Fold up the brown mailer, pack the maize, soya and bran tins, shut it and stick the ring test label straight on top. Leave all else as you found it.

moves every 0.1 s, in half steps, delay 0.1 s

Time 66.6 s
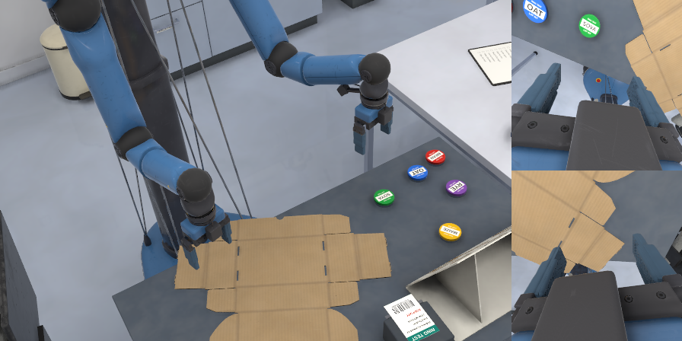C544 R440809497500600500428500430094e393770558 L546796572500600500428500430094e489761623

hold
B501502497
B503507488
B507514477
B510521466
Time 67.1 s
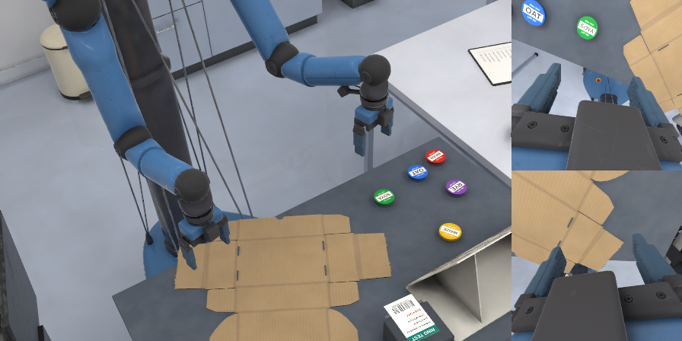C544 R438809496500600500426500433094e394770560 L546796567500600500426500433094e492761621

B514528456
B517533447
L504502501 B519538439
B521541432
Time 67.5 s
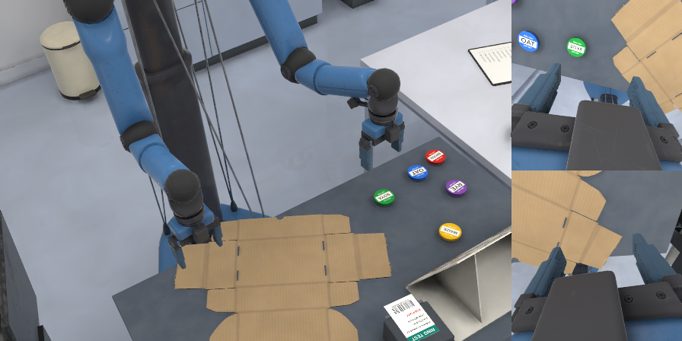C544 R432809497500600500416500446094e398770566 L550796550500600500416500446094e505761611

B523544427
B525545425
B525546423
B525546424
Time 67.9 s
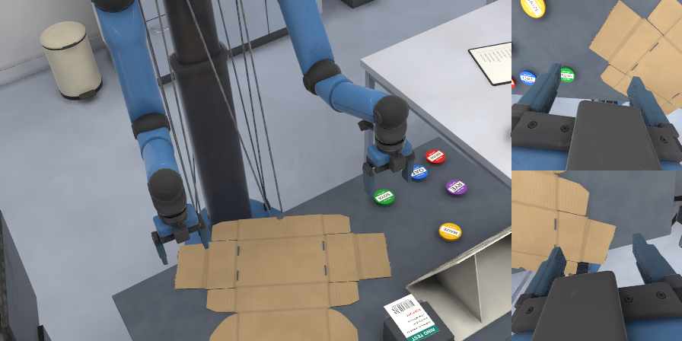C544 R422809499500600500406500466094e405770574 L549796523500600500406500466094e519761593

B524545427
B523543430
B520538436
B517534443
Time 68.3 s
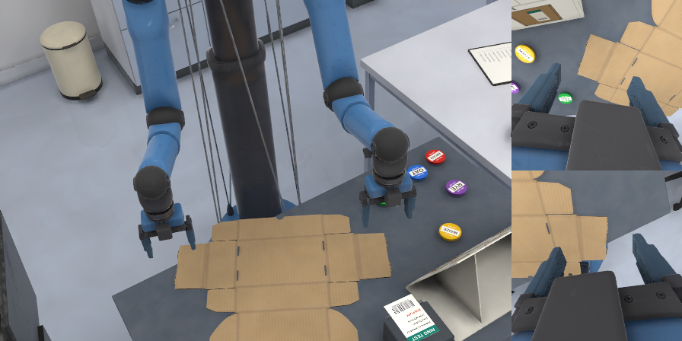C544 R414809502500600500401500487094e413770580 L544797499500600500401500487094e529761574

B515529452
B512523462
B508517472
B504510483
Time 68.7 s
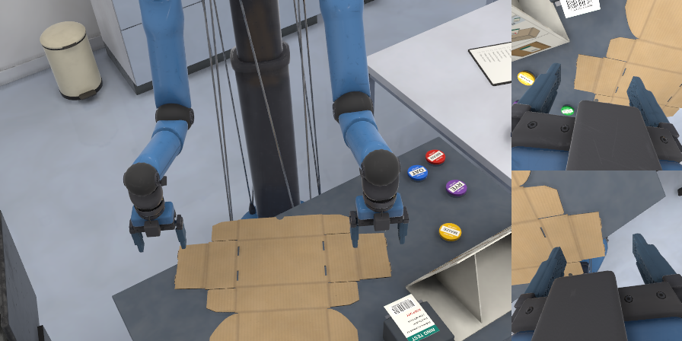C544 R409809505500600500400500500094e418770582 L538797486500600500400500500094e532761562

R498498503
hold
hold
hold
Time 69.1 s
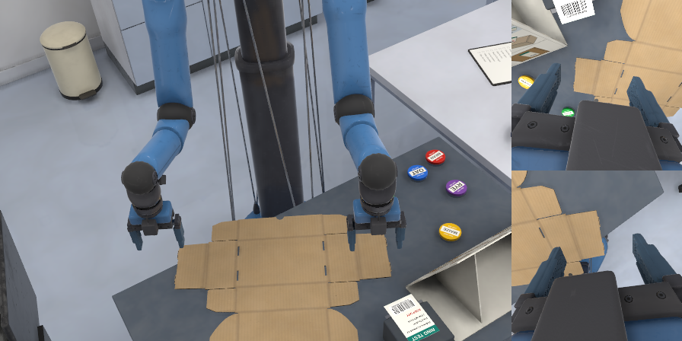C544 R408809506500600500400500501094e418770582 L536796485500600500400500501094e532761561

hold
hold
L503502499
R500510500e500510500 L499510502e500510500
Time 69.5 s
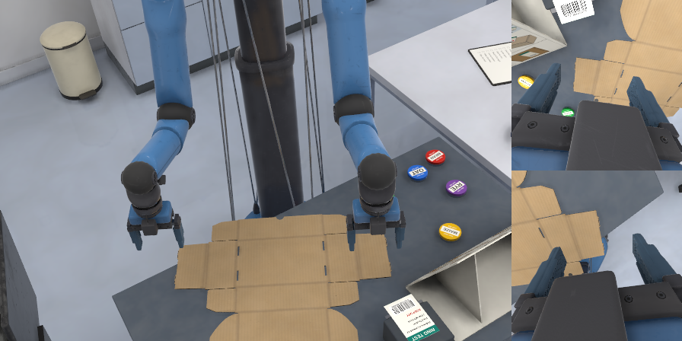C544 R409809505500600500400500501094e418770582 L537797485500600500400500501094e532761562

R499526502e500526500 L499524502e500526500
R499540502e500538500 L499538502e500538500
R500550500e501542503 L500548500e499542502
R500548500e501542503 L500550500e499542502
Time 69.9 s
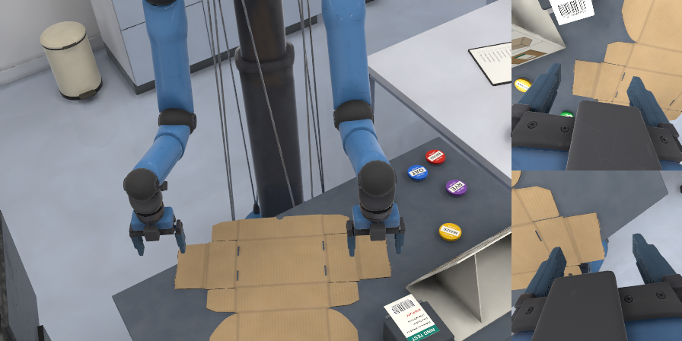C544 R409817506500600500400500501094e418777583 L536805485500600500400500501094e532768562

R500542500e500540500 L500544500e500540500
R500538500e500540500 L500538500e500540500
R500538500e500540500 L500538500e500540500
R500538500e500540500 L500538500e500540500
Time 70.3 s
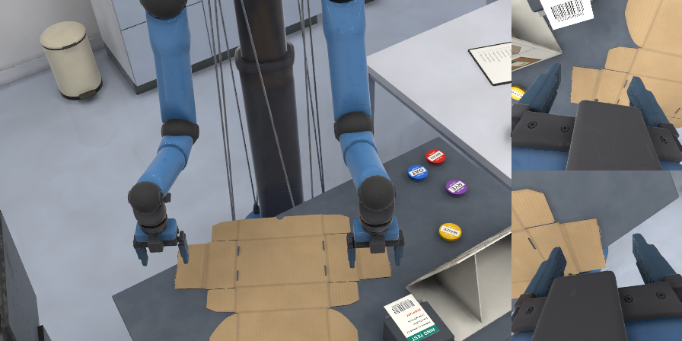C544 R409828506500600500400500501094e418786583 L537816485500600500400500501094e532777562

R500538500e500540500 L500536500e500540500
R500530500e499540497 L500528500e499540497
R500514500e499528497 L500516500e499528497
hold
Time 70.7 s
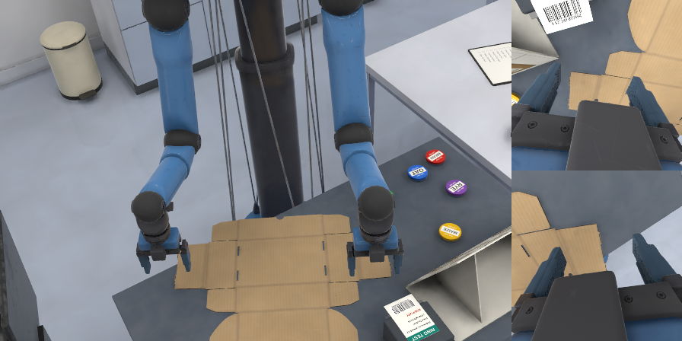C544 R409833505500600500400500501094e418794582 L537821485500600500400500501094e532785562

hold
hold
hold
R512506496500530500500 L478514519488522490485
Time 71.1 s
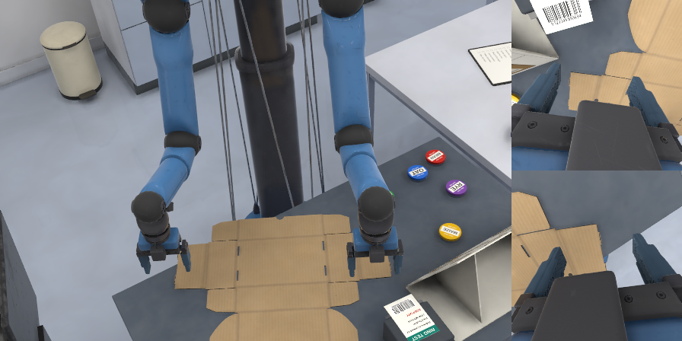C544 R409833505500600500400500504094e418794582 L536821485501600499400501503094e532785561

R524510489501560498500 L454528537476542482469
R528510487501572498500 L444530545472548477500
R529510488501572498500 L444528545472550477460
R529510488501572498500 L445528547471550479466
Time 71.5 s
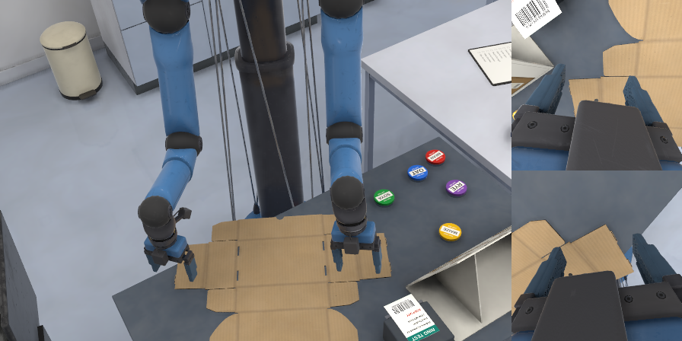C544 R414835503501600501413501549094e420794580 L525827494513597479408519533068e526794582

R529512488501572498500 L446528546473550480465
R530510487501570498500 L444526545473550480500
R530510487501570498500 L443524546473550480479
R528510487501572498500 L444522549473550480500
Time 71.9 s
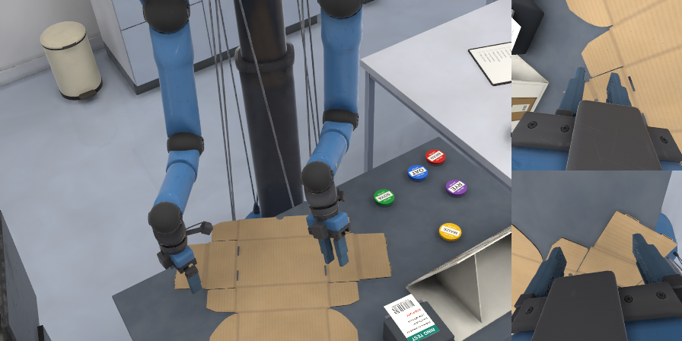C544 R421838500502600501451500587094e421793578 L513833504515587454431543558019e528798605

R528510490503572499500 L444520549472552481481
R529508488503570499500 L444520549473552482500
R530510487501572498500 L443520551473552482500
R530510487501572498500 L443520551473552482500
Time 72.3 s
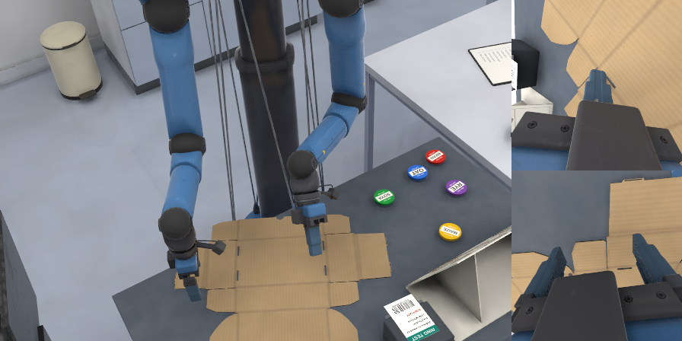C544 R427840497504600501504499600094e423792576 L500837515504574433465564568000e538797623

R529510488503570499500 L443518554475552483500
R528508487503572499500 L442518555474552485500
R528508487501572498500 L442518555474554485500
R529508488501570498500 L442518555476554486500
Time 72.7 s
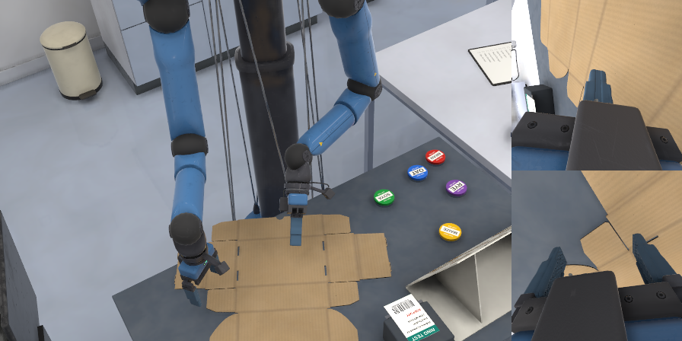C544 R434842495505600501555497583094e425791574 L487841526484560422501580561000e550793631

R527508489503566499500 L448516554477550487500
R516506494500542500500 L468510534487530491500
L489504509497510498500
hold
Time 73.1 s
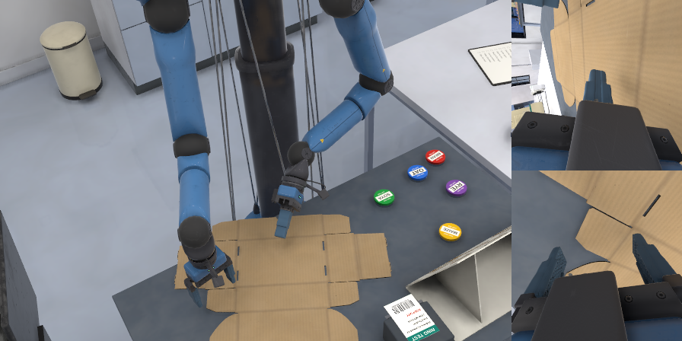C544 R438843493505600500579496562094e426791573 L480843534469553421520585549000e555792632

hold
L500500500500500500500
hold
R502516501 L500518500
R502548504 L500546500
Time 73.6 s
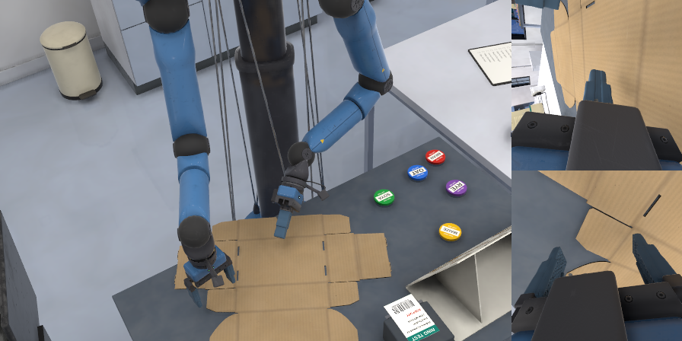C544 R438844493505600499578496562094e426791573 L480843534468553421520585549000e555792632

R503558507 L499554502
R506542506 L499540502
R509522508500500500500 L500522500
R516508513 L502512501
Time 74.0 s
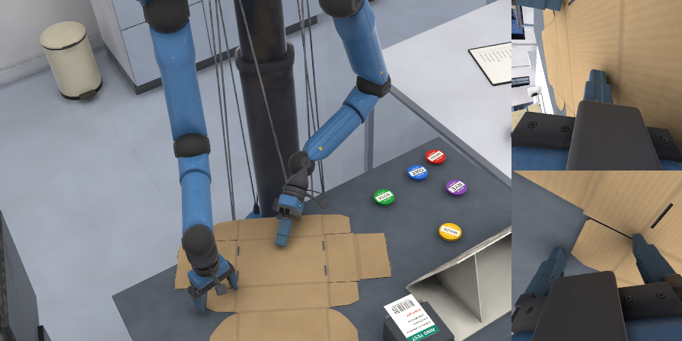C544 R439854494505600500578496562094e426791574 L479852534468552421519585549000e553793630

R517500514
R512492510
R512482508
R514472507
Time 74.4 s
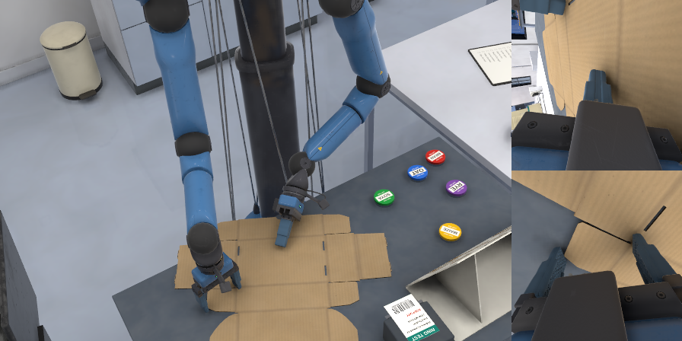C544 R440852496504600499579498562094e427792576 L479852534468552421519585548000e553793630

R522462507
R530456505
R542454506
R552458505
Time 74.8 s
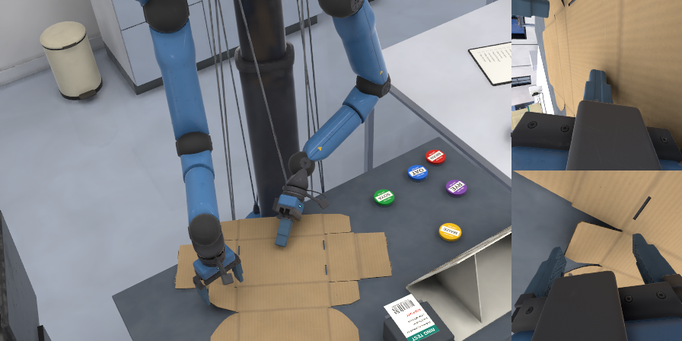C544 R444843496504600498579498562094e428792575 L479852534468552421519585548000e553793630

R553464499
R552472498
R528488497503504495500
R488506492509510489500
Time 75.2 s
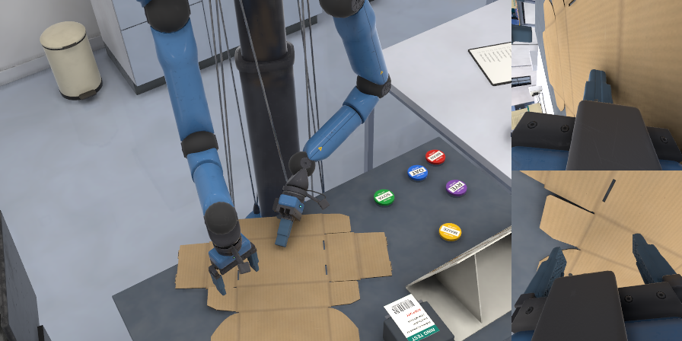C544 R456836497505600500579496562094e432790573 L479852534468552421519585548000e553793630

R460516488513514484489
R451518487514516483500
R451516487516520479475
R453512484518524476500
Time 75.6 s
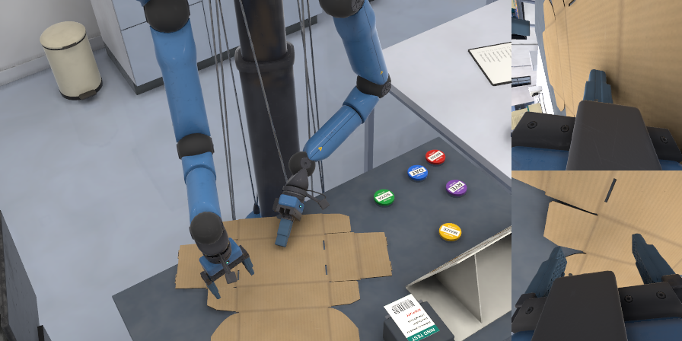C544 R447840495517598508584481551078e426788568 L479852534468552421519585548000e553793630

R456506483519526474483
R462500485520526473500
R466498487520528473487
R469496489521528471500
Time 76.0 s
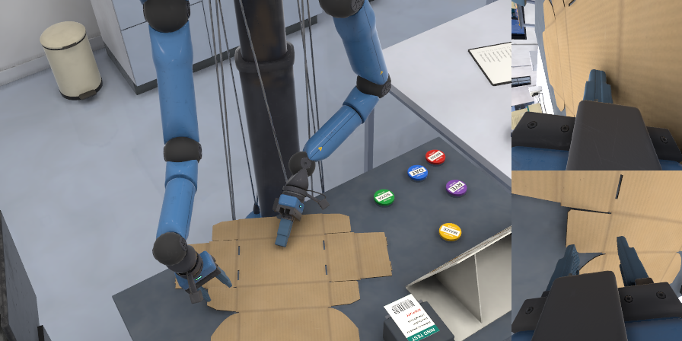C544 R439841492539590517586457529047e418784560 L479852534468552421519585548000e553793630

R469496492521528471488
R471496493522528474500
R480496494516522479500
R491498496507510490500
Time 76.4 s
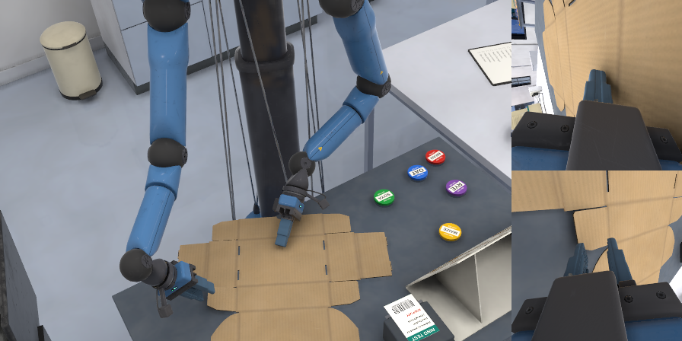C544 R432840490560577521578438503030e411779554 L479852534468552421519585548000e553793630

hold
hold
hold
hold
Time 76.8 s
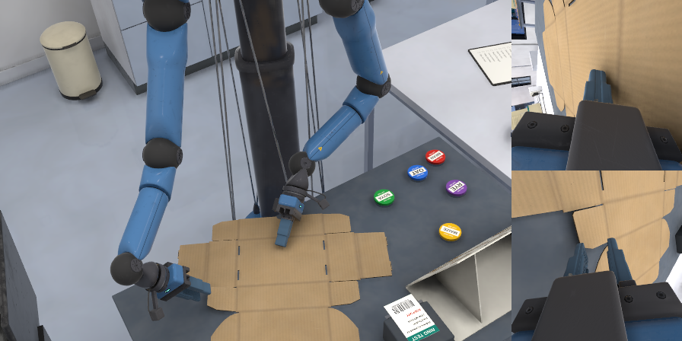C544 R432839490563575520577436500030e410779554 L479852534468552421519585548000e553793630

R499504497
hold
hold
hold
R505506503490484515522 L501500498
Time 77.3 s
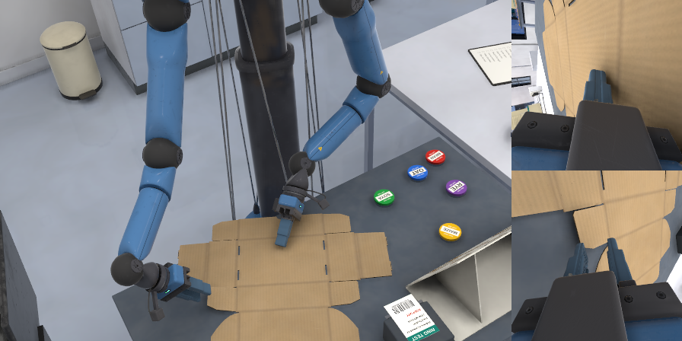C544 R432840490563575520577436500030e410779554 L479852534468552421519585548000e553793630

R510512507479470529540 L501490498
R514512507475466534540 L501482498
R515510510475466534540 L502476501
R515508510472464535540 L502474504
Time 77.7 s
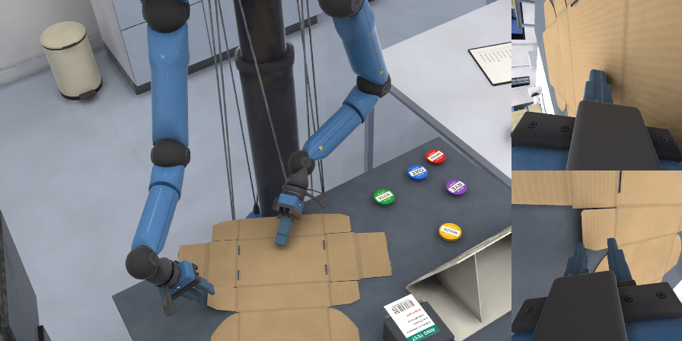C544 R434842491538591518586458530044e418784560 L480849534468553421520585549000e554792631

R513506509471464536540 L501474503
R513506509470464538536 L499476502
R513504509471464536500 L500478500
R508502506483478522500 L500486500
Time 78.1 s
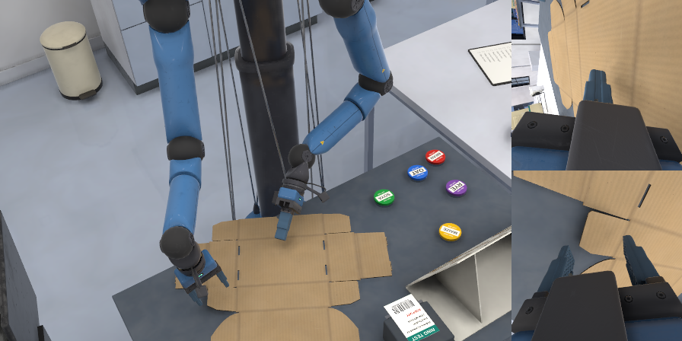C544 R437843493512599505582488556077e425790571 L480844534468553421520585549000e555792632

hold
R500500500500500500500
hold
hold
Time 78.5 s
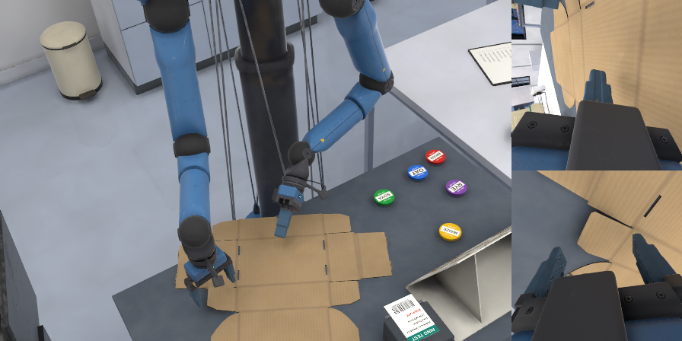C544 R438843494505600500578496562094e426791573 L480843534468553421520585549000e555791632

hold
hold
hold
hold
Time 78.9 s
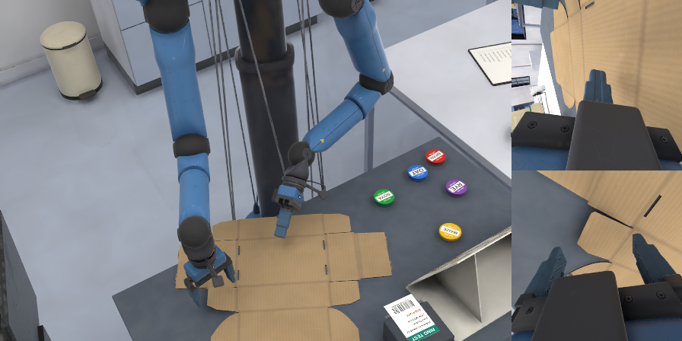C544 R438843494505600500578496562094e426791573 L480843534468553421520585549000e555792632

hold
R502500501
hold
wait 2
R502532504 L500530500
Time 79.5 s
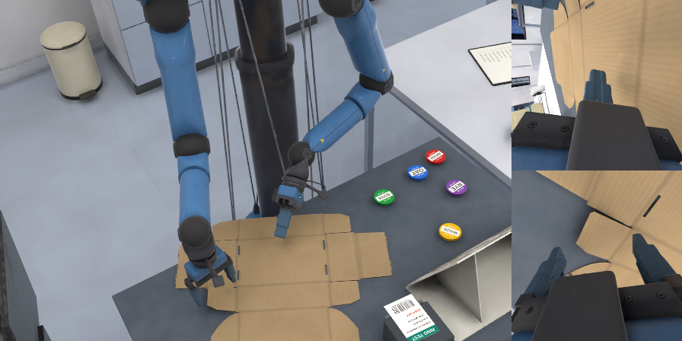C544 R438843494505600500579496562094e426791573 L480843534468553421520585549000e555792632

R506562506 L501558498
R506556506 L501552498
R507532504 L502532501
R512514510 L501516503
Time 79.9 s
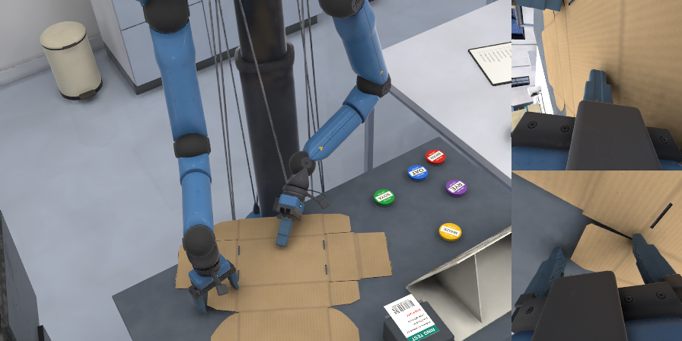C544 R439854495505600500579496562094e426791574 L480852534468552421519585548000e553792631

R519506515
R516498513
R510488507
R511476505
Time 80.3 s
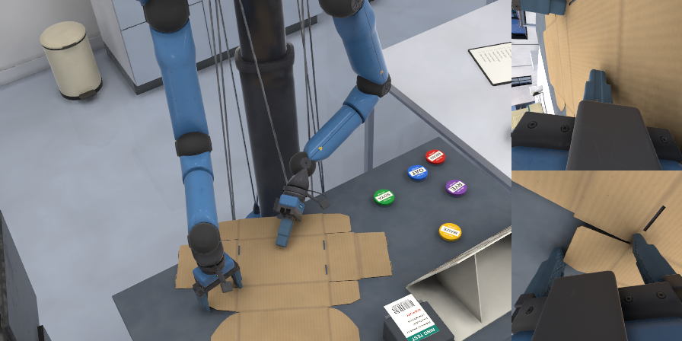C544 R441852496504600499579497562094e427792576 L480852534468552420519586548000e554792631

R516468505
R523460505
R533454505
R544456505
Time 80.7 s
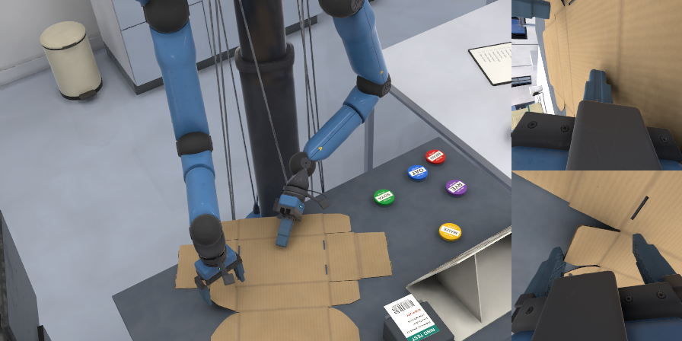C544 R445844496504600499579497562094e428791575 L480852534468552420519586548000e554793631

R552460505
R553470504
R548480500
R512496496506506492500
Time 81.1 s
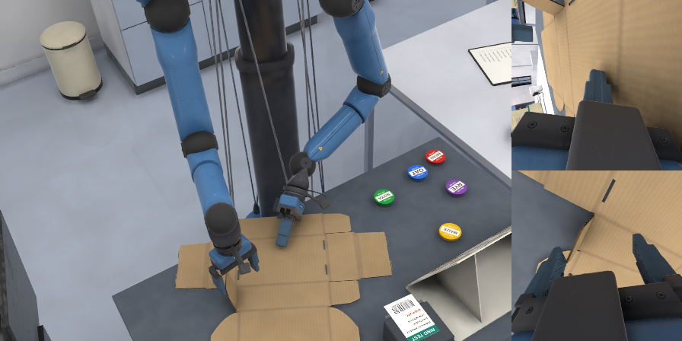C544 R456837497505600500578496562094e432790573 L480852534468552420519586548000e553793631

R472510491510512485489
R453516488514516483500
R451518487515518481475
R452514485517522478500
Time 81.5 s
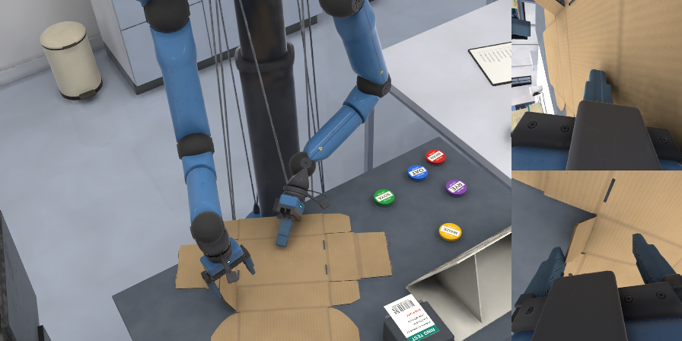C544 R448840495517598508584481551086e427789569 L480852534468552420519586548000e553793631

R455510485518524476469
R459504485519526474500
R464498486520528473485
R467496488523528472500
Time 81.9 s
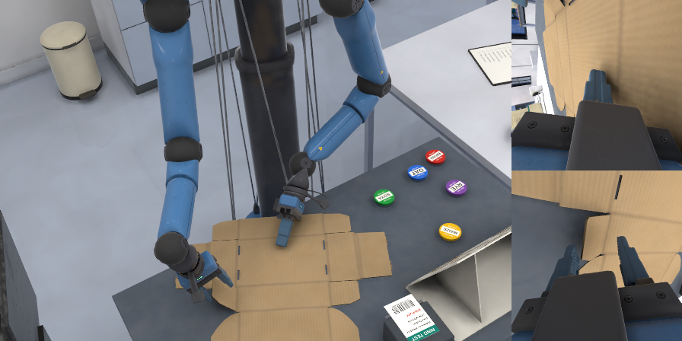C544 R439841492539591517586458530042e420785561 L480852534468552420519586548000e553793631

R468496491523528472488
R471494493521528471500
R476496493519526474500
R484498495513516484500
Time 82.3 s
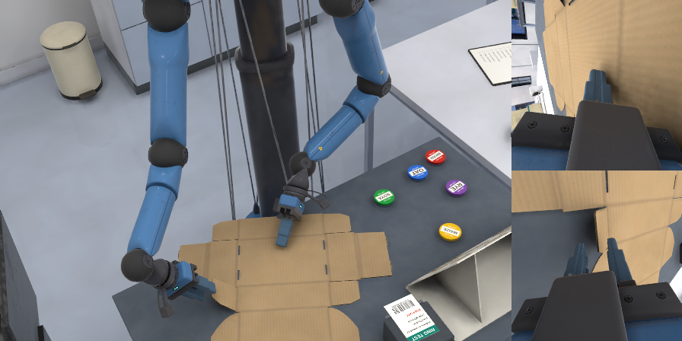C544 R432840490562576521577436501030e412780555 L480852534468552420519586548000e553793631

R494498498
hold
hold
R519516500
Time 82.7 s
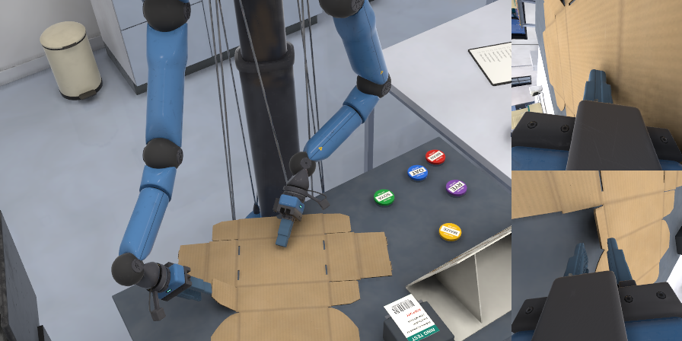C544 R432839490563575521577436500030e411779554 L480852534468552420519586548000e553793631

R536528500 L502514501
R539528499
R535524497 L502516501
R533522498
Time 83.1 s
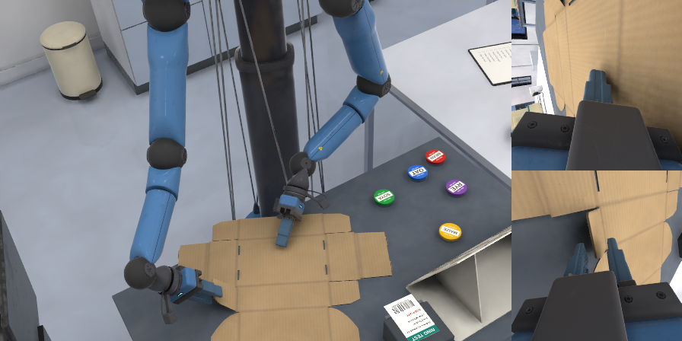C544 R441846491563575521577436500030e414779554 L480852534468551420519586548000e553793631

R530518498500500500470 L502518501
R518512498
hold
hold
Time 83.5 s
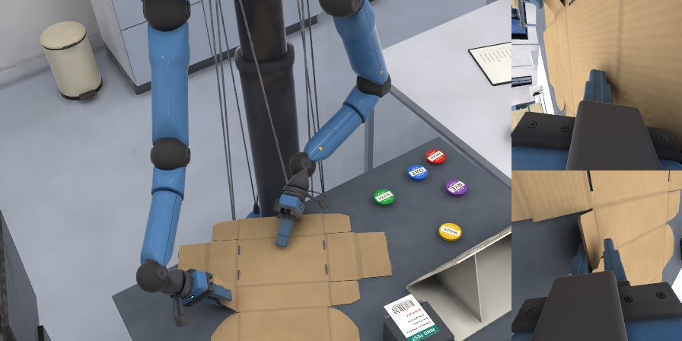C544 R445848491563575521577436500008e416779553 L480852534468551420519586548000e553793631

hold
hold
R498500499497500498500
R496496502482500491500
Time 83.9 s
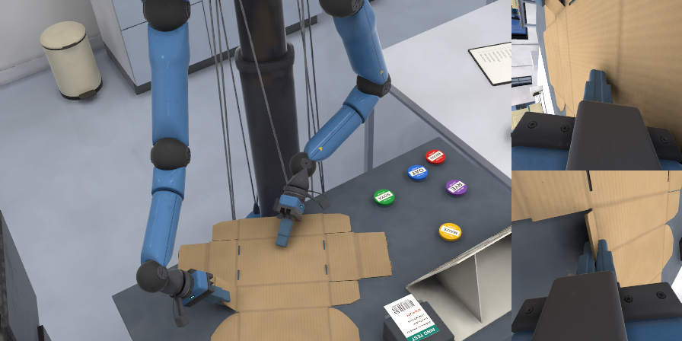C544 R445847491563575521576435501006e416779554 L480852534468551420519586548000e553793631

R496490507466498482500
R493488510458496477500
R493488510456496476500
R495488511455494478500
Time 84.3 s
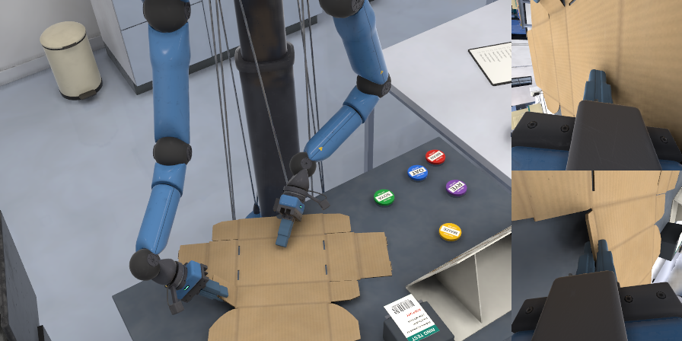C544 R444845493575567502565427523006e414788568 L480852534468551420519586548000e553793631

R495488511455490478500
R495490511455488478500
R495490511457486479500
R497492512457484481500
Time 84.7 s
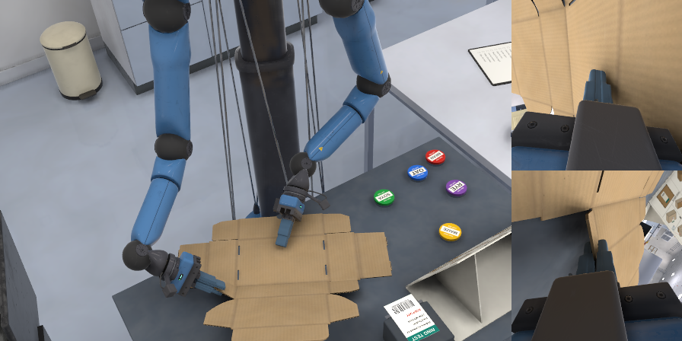C544 R443843495585551489549430552006e413792576 L480852534467551420519586547000e553793631

R497492512456484483500
R496494514456482483500
R496494514456478483500 L502516501504498498500
R497494512457478486500
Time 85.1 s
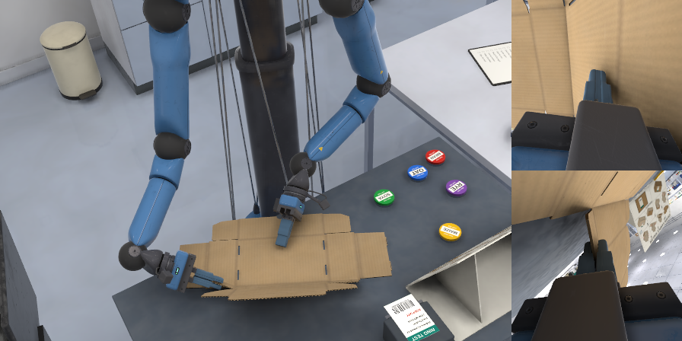C544 R442841498593535486532446578006e411792577 L480852534468551420519586547000e553793631

R497496512456478490500
R498496513456476490500
R498498513457474493500
R498498513457474496500
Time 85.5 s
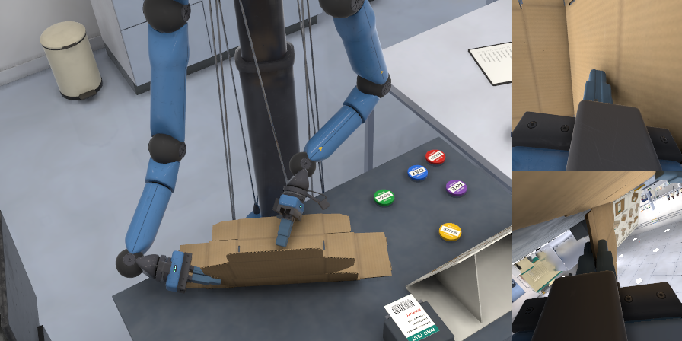C544 R442841501597524492514473595006e408789572 L480852534468551420519586547000e554793631

R497498515456476497500
R499500516455476499500
R499500516456476502500
R500500514456476505500
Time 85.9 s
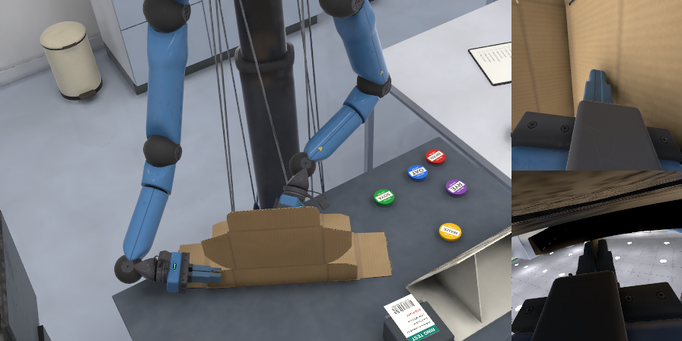C544 R441840505598520502497506600006e407787568 L480852534468551420519586547000e554793631

R500502514455476506500
R500502514455478506500
R502504516456480509500
R502504516456480512500
